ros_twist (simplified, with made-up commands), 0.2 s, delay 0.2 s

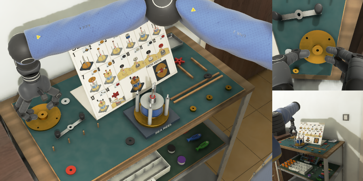R 903 250 42, 0 0 -100, 15 99 0, 44, tips 0 -34 159, 15 33 160, -15 33 160. Base. Camera 54 594 1039, 49 -49 -72, -70 -72 1

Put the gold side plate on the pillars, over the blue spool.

twist: {linear: {x: -0.001, y: 0.000, z: -0.006}, angular: {x: 0.00, y: 0.00, z: 0.00}}
gripper: {position: 0.044}
thumb: {thumb_x: 0.000, thumb_y: 0.000, thumb_z: 0.000}
index: {index_x: 0.000, index_y: 0.000, index_z: 0.000}
middle: {middle_x: 0.000, middle_y: 0.000, middle_z: 0.000}
cmd_vel: {linear: {x: 0.000, y: 0.000}, angular: {z: 0.00}}
